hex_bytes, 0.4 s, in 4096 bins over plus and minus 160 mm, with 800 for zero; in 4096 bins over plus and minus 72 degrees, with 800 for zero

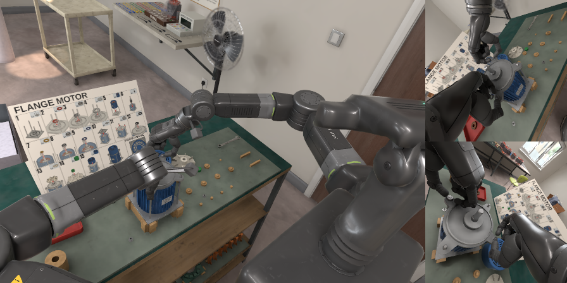R -58 620 661, 0 100 0, -100 1 -10, 5, tips 18 32 106, 19 61 108, 7 43 72, -10 41 63, -21 39 55. L -70 621 518, 1 100 0, 19 0 -98, 5, tips 18 -32 107, 18 -62 107, 7 -43 71, -10 -40 61, -22 -40 55. Base. Camera 1664, 11 62 77, 99 -17 0

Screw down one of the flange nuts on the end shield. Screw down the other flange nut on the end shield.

8128137FE7FB8043AAF0C8008008008008008007F38038078017F58167F980181780481A8067FC7FA3BCF228008008007F48048098008008008048018127FB7FC81F800800800
